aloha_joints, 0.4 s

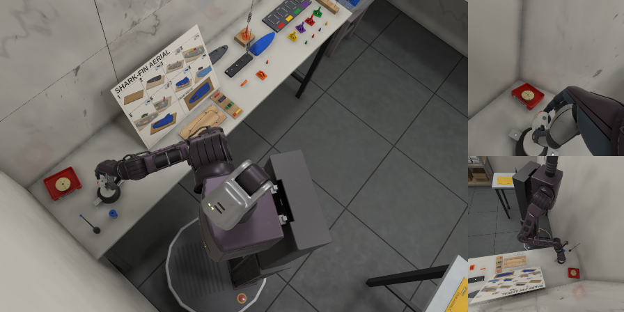R joints -19 30 1 124 -1 -69 84, 392 -295 127, 37 24 -90, 54 -84 0, 21, tips 12 16 104, 12 61 105, 5 38 53, -9 35 47, -18 35 42. Torso joints 807. Base. Camera 206 175 1389, -20 -34 -92, -96 25 12
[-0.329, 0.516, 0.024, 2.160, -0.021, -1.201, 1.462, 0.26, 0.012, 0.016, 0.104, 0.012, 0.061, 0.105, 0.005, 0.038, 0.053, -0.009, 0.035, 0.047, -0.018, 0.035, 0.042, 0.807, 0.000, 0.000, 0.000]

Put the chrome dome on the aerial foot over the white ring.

[-0.329, 0.503, 0.016, 2.123, -0.036, -1.163, 1.463, 0.07, 0.014, 0.030, 0.101, 0.014, 0.047, 0.102, 0.005, 0.038, 0.053, -0.009, 0.035, 0.047, -0.018, 0.035, 0.042, 0.807, 0.000, 0.000, 0.000]
